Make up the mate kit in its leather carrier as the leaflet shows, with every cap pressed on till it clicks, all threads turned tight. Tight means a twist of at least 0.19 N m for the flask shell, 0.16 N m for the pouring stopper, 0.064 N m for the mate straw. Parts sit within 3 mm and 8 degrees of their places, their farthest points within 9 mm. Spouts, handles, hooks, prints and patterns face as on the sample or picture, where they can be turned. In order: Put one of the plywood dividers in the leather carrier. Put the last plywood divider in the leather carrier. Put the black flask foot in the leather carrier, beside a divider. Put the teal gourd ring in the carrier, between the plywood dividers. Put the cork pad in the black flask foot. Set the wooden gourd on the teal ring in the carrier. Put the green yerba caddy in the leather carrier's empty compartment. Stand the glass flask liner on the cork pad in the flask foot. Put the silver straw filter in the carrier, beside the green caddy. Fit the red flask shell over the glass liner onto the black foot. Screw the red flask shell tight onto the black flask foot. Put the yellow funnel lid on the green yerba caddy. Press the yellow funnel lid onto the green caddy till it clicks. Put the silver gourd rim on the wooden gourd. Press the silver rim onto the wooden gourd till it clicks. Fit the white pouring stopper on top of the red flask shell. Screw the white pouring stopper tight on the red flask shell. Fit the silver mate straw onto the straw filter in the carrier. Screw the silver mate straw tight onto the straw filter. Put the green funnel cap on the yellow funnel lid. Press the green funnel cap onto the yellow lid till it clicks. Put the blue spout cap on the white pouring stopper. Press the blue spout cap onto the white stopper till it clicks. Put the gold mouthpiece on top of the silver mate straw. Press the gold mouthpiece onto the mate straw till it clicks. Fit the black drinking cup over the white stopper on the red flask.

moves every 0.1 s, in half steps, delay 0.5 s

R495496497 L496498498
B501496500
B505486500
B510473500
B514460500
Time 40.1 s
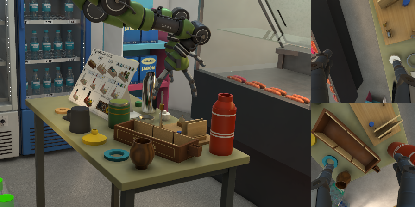C517 R523619671500600500599500515126t500425646i512574647m488574647e465535641 L537614744547588507413548487126t500575645i512426647m488426647e440552729

B518449500
B520442499
B521440499
B520442500
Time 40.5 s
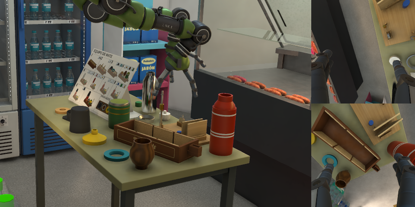C517 R524619669500600499599500515126t500425646i512574647m488574647e466535639 L538614742547588507413548487126t500575645i512426647m488426647e441552727

B519447500
B516455500
B512466500
B507479500
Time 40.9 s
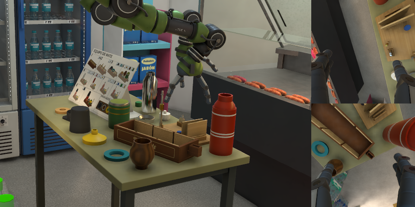C517 R536619647500600500599500515126t500425646i512574647m488574647e476534621 L550614719547588507413547487126t500575645i512426647m488426647e451551708

hold
hold
hold
hold
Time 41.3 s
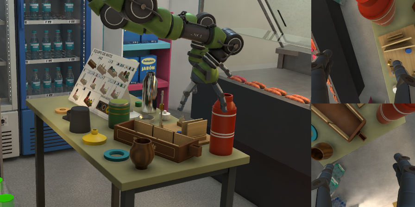C517 R547619627500600500599500515126t500425646i512574647m488574647e487535600 L560614699547588507413548487126t500575645i512426647m488426647e462552687

hold
hold
hold
hold
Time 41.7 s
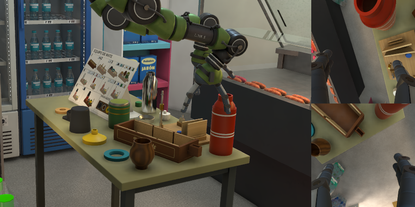C517 R548619624500600500599500515126t500425646i512574647m488574647e490535595 L562614697547588507413548487126t500575645i512426647m488426647e464552682

hold
hold
R494498499 L496500500
R495508497e508502502 L498510499e508506502
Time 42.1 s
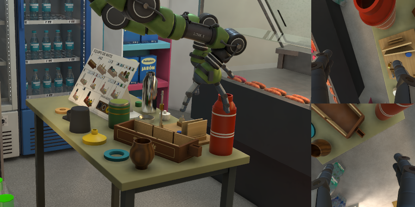C517 R548619625500600500599500515126t500425646i512574647m488574647e490534595 L562614697547588507413547487126t500575645i512426647m488426647e464551683

R496526496e506520501 L499528497e508524502
R496546496e508534502 L499546497e506540501
R496558496e513530504 L499558497e506548501
R496560498e517526506 L498560499e506548501
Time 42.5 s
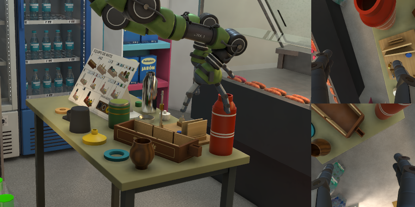C517 R548619625500600500599500515126t500425646i512574647m488574647e490535595 L562614697547588507413548487126t500575645i512426647m488426647e464552682

R495552497e508540502 L496554498e506548501
R494536499e496558498 L496538500e504546500
Re493544496
L496504498
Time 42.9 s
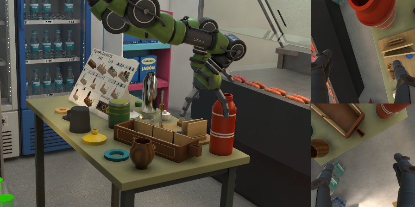C517 R548625624500600500599500515126t500425646i512574647m488574647e490538595 L562620697547588507413548487126t500575645i512426647m488426647e465555682

hold
hold
hold
hold
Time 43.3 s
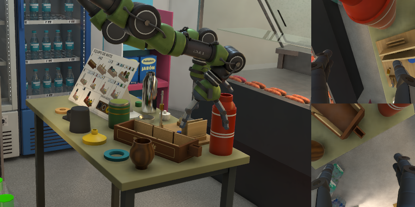C517 R548634625500600500599500515126t500425646i512574647m488574647e491546595 L562629697547588507413547487126t500575645i512426647m488426647e465565682

L497496501500506500500t500495500i500505500m500505500
L496494500501514503500
L492494503500524504500t500495500i500505500m500505500
L488496505501534507500t500496500i500504500m500504500
L487500509500540509500t500489503i500508502m500508502
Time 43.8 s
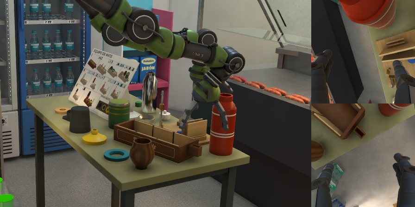C517 R548634625500600500599500515126t500425646i512574647m488574647e490549595 L561629697547588507413548487126t500575645i512426647m488426647e465566682

L487504509500544509500t500498500i500502500m500502500
L484506510502546510500t500490502i500508502m500508502
L482508509502546510500t500504499i500498499m500498499
L482508509502546510500t500493501i500506501m500506501
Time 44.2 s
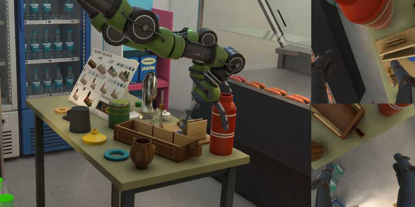C517 R548634625500600500599500515126t500425646i512574647m488574647e490549595 L561629697546589504412547493122t500570646i512431647m488431647e465566683

L483510507503546508500t500505498i500496498m500496498
L483510507504546509500
L482512505505546507500
L485510504505544507500
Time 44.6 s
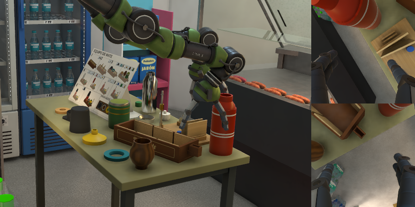C517 R548634625500600500599500515126t500425646i512574647m488574647e490549595 L559630699541591493410542515109t500563647i512437648m488437648e466564684

L484512501505544507500i500499500m500499500
L487510500507546508500
L487510500508546506500
L487510498508546506500
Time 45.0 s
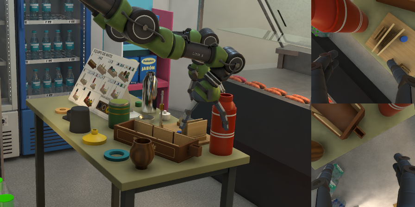C517 R548634625500600500599500515126t500425646i512574647m488574647e490549595 L557632700533593484416537540110t500564646i512437647m488437647e468563686

L486510497508544506500
L487510496508546506500
L488510496509546504500
L489510495509546504500
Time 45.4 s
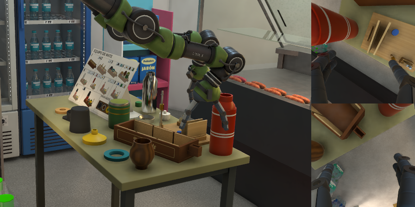C517 R548634625500600500599500515126t500425646i512574647m488574647e490549595 L554634701524595479428532562115t500566646i512434646m488434646e469562685

L490510493508546502500
L491508491508546502500
L491510491508544502500
L490510488510544503500
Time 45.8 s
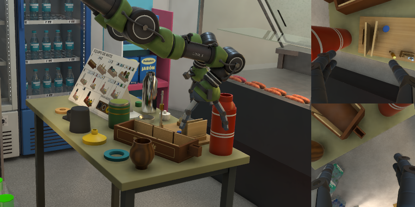C517 R548634625500600500599500515126t500425646i512574647m488574647e490549595 L552636700514597478447526581115t500566646i512434646m488434646e469562684

L493508487511544501500
L494508486509546500500
L494508486510546498500
L494508486510546498500
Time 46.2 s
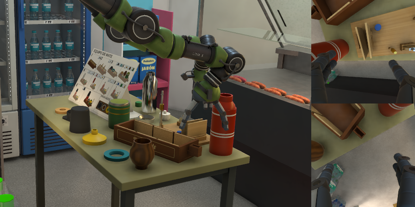C517 R548634625500600500599500515126t500425646i512574647m488574647e490549595 L551638700506598480471521593115t500566646i512434646m488434646e468563682

L494510486510546498500
L495508484508546497500
L495508482508546497500
L497508483508546497500
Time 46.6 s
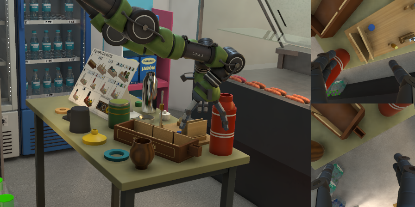C517 R548634625500600500599500515126t500425646i512574647m488574647e490549595 L550640698500599485496515599115t500566646i512434646m488434646e465566680

L497508483509546496500
L497508483507546495500
L497510483507544495500
L498508486507540495500
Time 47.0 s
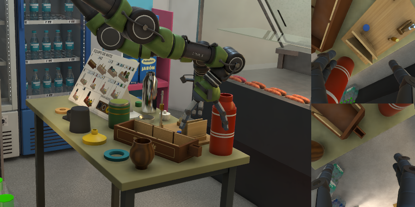C517 R548634625500600500599500515126t500425646i512574647m488574647e490549595 L549642696497599490524510597115t500566646i512434646m488434646e461570677

L496508489506534496500
L497506492504526496500
L497506496502520496500
hold
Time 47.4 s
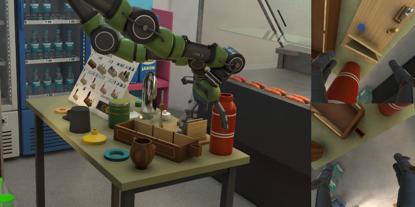C517 R548634625500600500599500515126t500425646i512574647m488574647e490549595 L549644693497600496549505587115t500566646i512434646m488434646e456574676

L498500499
hold
hold
hold
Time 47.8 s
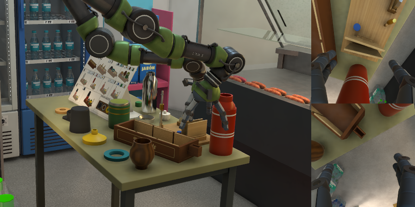C517 R548634625500600500599500515126t500425646i512574647m488574647e490549595 L549645691499600500567501575115t500566646i512434646m488434646e452577675

hold
L496496498
L495496497
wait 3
L500508500
L501518503
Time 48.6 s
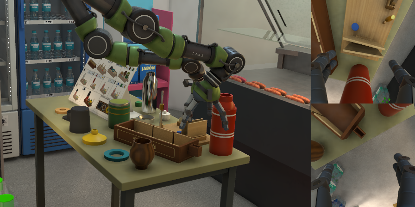C517 R548634625500600500599500515126t500425646i512574647m488574647e490549595 L549646691500600500570500571115t500566646i512434646m488434646e450577675

L501530503
L499534502
L498532499
L498524499500500500500
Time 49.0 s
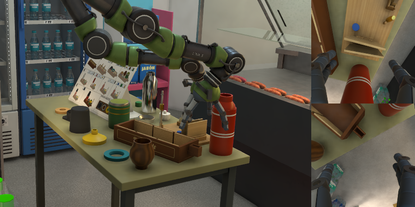C517 R548634625500600500599500515126t500425646i512574647m488574647e490549595 L549646691500600500570500571115t500566646i512434646m488434646e450578675

L498512499
hold
hold
hold
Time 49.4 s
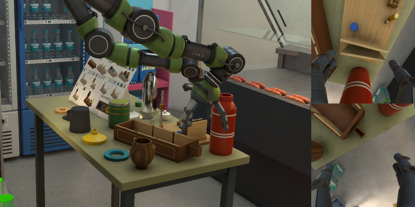C517 R548634625500600500599500515126t500425646i512574647m488574647e490549595 L549651691500600500570500571115t500566646i512434646m488434646e451577675

L496500500t500495500i500509500m500509500
L496502500i500511500m500511500
Lt500495500i500505500m500505500
Lt500495500i500504500m500503500
L498498499t500498500m500502500
Lt500494501i500508501m500507501
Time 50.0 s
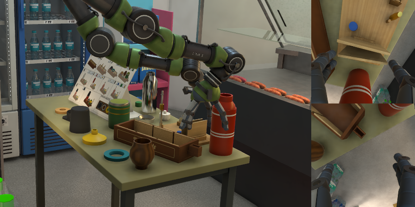C517 R548634625500600500599500515126t500425646i512574647m488574647e490549595 L549654691500600500570500571115t500566646i512434646m488434646e453576675

Lt500488502i500512501m500510501
Lt500487502i500513501m500510501
Lt500486501i500515501m500509500
Li500517501
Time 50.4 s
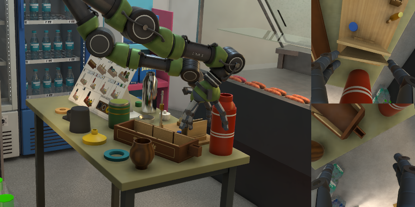C517 R548634625500600500599500515126t500425646i512574647m488574647e490549595 L549654691500600500570500571101t500560646i512442646m488443646e452576675

Lt500491500i500513501m500501500
L498494499t500495500i500512501m500497500
L498480499t500497500i500510501m500495500
L496462498t500498501i500509501m500495500
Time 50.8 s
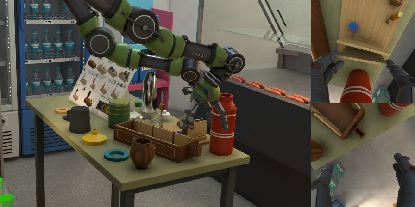C517 R548634625500600500599500515126t500425646i512574647m488574647e490549595 L549654691500600500570500571093t500558646i512442646m488452647e453576675

L496442496i500508501m500495500
L490428488500498500500t500498500i500507500
L475422465500494500500t500496500i500508500
L452426438500490500500t500492501i500511501m500503500
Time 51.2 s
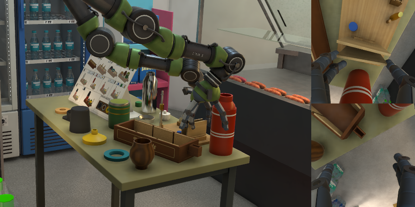C517 R548634625500600500599500515126t500425646i512574647m488574647e490549595 L549654691500600500570500571091t500557646i512442646m488456647e453576675

L429440418500486500500t500487501i500513501m500507500
L410460411500482500500t500489501i500511501m500505500
L397480411499482502500t500493501i500510501m500500499
L395494414499482502500t500496501i500509501m500497500
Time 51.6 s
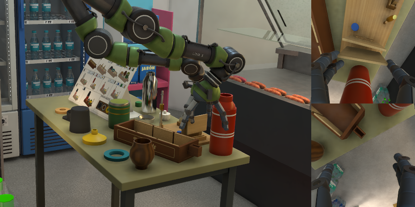C517 R548634625500600500599500515126t500425646i512574647m488574647e490549595 L549646691500600500570500571096t500559646i512443646m488450647e450578675

L402506422501484503500t500498501i500508501m500496500
R496498498 L417518434501488503500i500507501m500496500
L441526453499492502500t500498500m500497500
L465528471499494502500t500496500i500508501m500499500
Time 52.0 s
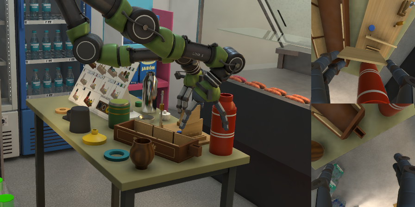C517 R548634625500600500599500515126t500425646i512574647m488574647e490549595 L539635679501600500565500576092t500557645i512442646m488455647e440583671

L485520486t500492501i500511501m500502500
Lt500490501i500512501m500504500
Lt500491501i500510501m500503500
Lt500494501i500509501m500501500
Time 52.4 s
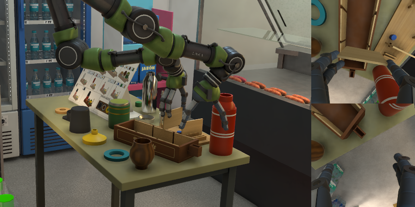C517 R548634624500600500599500515126t500425646i512574647m488574647e490549595 L522635666500600500557500582095t500559646i512443646m488451647e427587668

Lt500496501i500508501m500498500
Lt500497501i500507501m500497500
L497500501t500498501m500496500
L497504501498500499500t500497500m500498500
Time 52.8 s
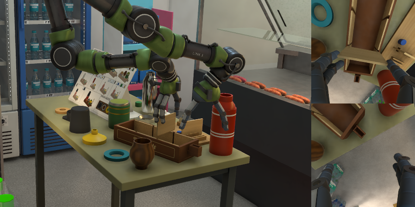C517 R548634624500600500599500515126t500425646i512574647m488574647e490549595 L518639662499600500555500584094t500558645i512443646m488452647e424588667

L495510502t500493501i500510501m500501500
L496512500t500488501i500513501m500506500
L497514501t500485501i500515501m500508500
L498512499t500488501i500514501m500505500
L498510499t500493501i500512501m500499500
Lt500496501i500510501m500496500
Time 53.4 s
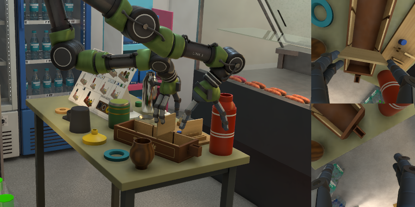C517 R548634624500600500599500515126t500425646i512574647m488574647e490549595 L518640662499600500555501584096t500560646i512443646m488449647e424588667

Lt500497501i500509501m500495500
Lt500497500i500508501m500496500
Lt500498500i500507501m500497500
Lt500495501i500510501m500499500
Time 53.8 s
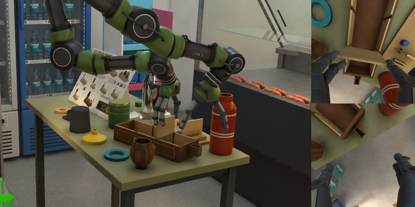C517 R548634624500600500599500515126t500425646i512574647m488574647e490549595 L518642662499600499555501584091t500557646i512442646m488456647e424588668

L497502501t500493501m500501500
L500514500t500492501i500511501m500502500
L500530500t500490501i500512501m500504500
L500544500t500491501m500503500
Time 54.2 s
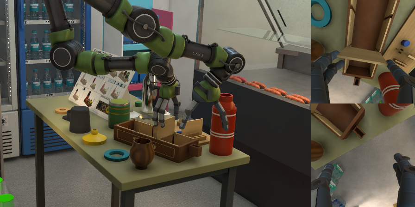C517 R548634624500600500599500515126t500425646i512574647m488574647e490549595 L518643662500600499555501584095t500559646i512443646m488451647e424588668

L497548501t500493501i500510501m500501500
L498542499t500495501i500508501m500498500
L498532499t500497501m500497500
L498522499t500497500i500507500m500496499
L496516498
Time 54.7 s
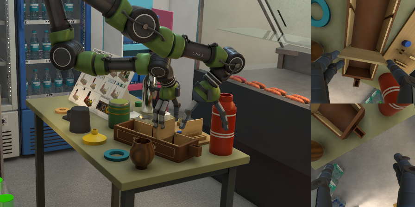C517 R548634624500600500599500515126t500425646i512574647m488574647e490549595 L518645662500600499555501584094t500558646i512443647m488452647e424588668

L498508499t500493501i500510501m500501500
L498504499t500493501i500509501
Lt500495501i500508501m500501501
Lt500499500i500505500m500497500
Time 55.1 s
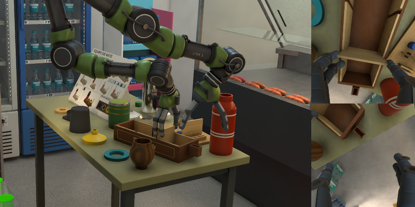C517 R548634624500600500599500515126t500425646i512574647m488574647e490549595 L518653662499600499555501584094t500559646i512443647m488452647e424588668

hold
Li500506501m500498500
Li500503500m500499500
Lt500499500i500500501m500501500
